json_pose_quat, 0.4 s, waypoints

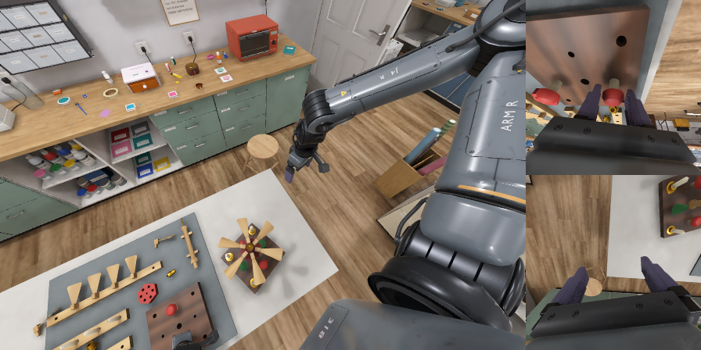R 370 -385 297, 0 0 -100, 0 100 0, 94. L 255 289 73, 21 37 -91, -86 50 0, 43. Base. Camera 209 -47 861, 37 -35 -86, -69 -72 0
{"right": {"position": [0.370, -0.385, 0.297], "rotation": [0.001, 0.000, 1.000, 0.001], "gripper": 0.094}, "left": {"position": [0.255, 0.289, 0.073], "rotation": [0.188, -0.486, 0.846, 0.111], "gripper": 0.043}, "base": [0.000, 0.000, 0.000]}

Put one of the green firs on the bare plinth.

{"left": {"position": [0.252, 0.281, 0.118], "rotation": [0.188, -0.486, 0.846, 0.112]}}
